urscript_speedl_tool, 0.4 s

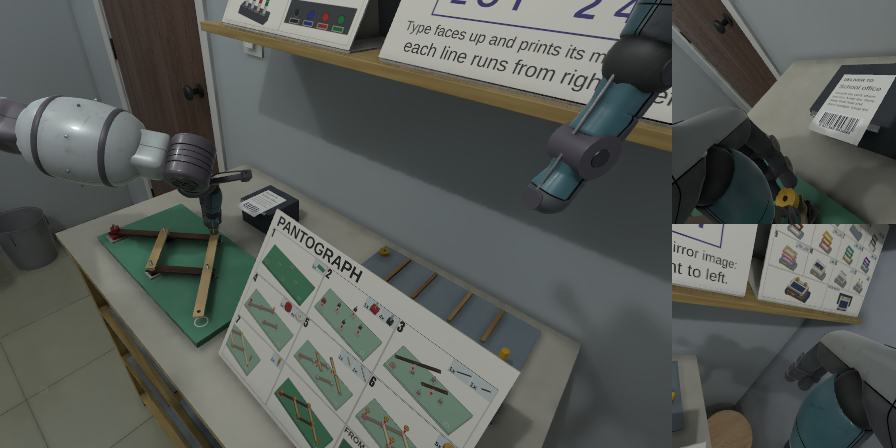R 193 88 174, 0 100 -1, 100 0 7, 119, tips 21 -14 152, 30 130 154, 6 130 155. L -271 527 722, -2 100 1, 33 2 -94, 17, tips 22 -40 153, 34 -78 154, 9 -77 155. Base. Camera 609, 3 58 81, 100 -6 0

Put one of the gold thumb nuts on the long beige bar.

speedl(in_tool([0.000, 0.000, 0.000, 0.00, 0.00, 0.00]), a=5) # right
rq_move(0) # right
set_thumb([0.000, 0.000, 0.000]) # right
set_index([0.000, 0.000, 0.000]) # right
set_middle([0.000, 0.000, 0.000]) # right
speedl(in_tool([0.002, -0.001, 0.015, 0.00, 0.00, 0.00]), a=5) # left
rq_move(251) # left
set_thumb([0.000, 0.000, 0.000]) # left
set_index([0.000, 0.000, 0.000]) # left
set_middle([0.000, 0.000, 0.000]) # left
set_base([0.000, 0.000, 0.000])
